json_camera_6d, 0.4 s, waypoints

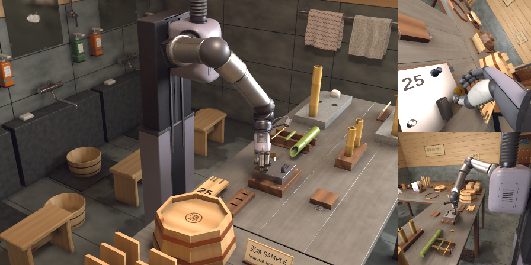R 214 113 1576, 1 90 44, -16 44 -89, 26, tips 13 20 104, 20 59 105, 5 58 105, -8 34 56. Base. Camera 874, 0 -90 -44
{"arm": {"position": [0.214, 0.113, 1.576], "rotation": [0.987, 0.065, -0.149, -0.163, 0.436, -0.885], "gripper": 0.026, "thumb": [0.013, 0.020, 0.104], "index": [0.020, 0.059, 0.105], "middle": [0.005, 0.058, 0.105], "ring": [-0.008, 0.034, 0.056]}, "base": [0.000, 0.000, 0.000]}

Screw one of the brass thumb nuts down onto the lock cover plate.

{"arm": {"position": [0.214, 0.114, 1.578], "rotation": [0.586, -0.366, 0.723, 0.810, 0.256, -0.527], "gripper": 0.025, "thumb": [0.013, 0.020, 0.104], "index": [0.020, 0.057, 0.105], "middle": [0.005, 0.056, 0.105], "ring": [-0.008, 0.034, 0.055]}, "base": [0.000, 0.000, 0.000]}
